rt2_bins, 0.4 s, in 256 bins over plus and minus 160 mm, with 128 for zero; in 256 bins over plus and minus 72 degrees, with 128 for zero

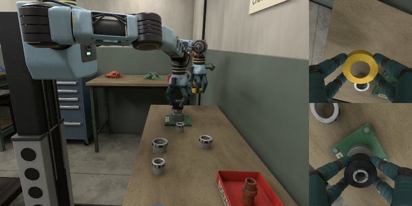R 473 114 93, 0 0 -100, 80 -59 0, 30, tips 20 -23 130, 19 24 130, -19 24 131, -19 -24 131. L 599 274 121, 0 0 -100, 24 -97 0, 40, tips 19 27 130, 19 -29 131, -19 -29 131, -19 28 130. Base. Camera 345 -790 351, 2 96 -27, 100 -2 0

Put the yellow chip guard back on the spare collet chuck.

0 128 128 128 128 128 128 180 129 107 136 128 158 143 128 160 144 128 96 144 128 128 128 128 128 128 197 128 128 128 128 128 128 128 128 128 128 128 128 128 128 128
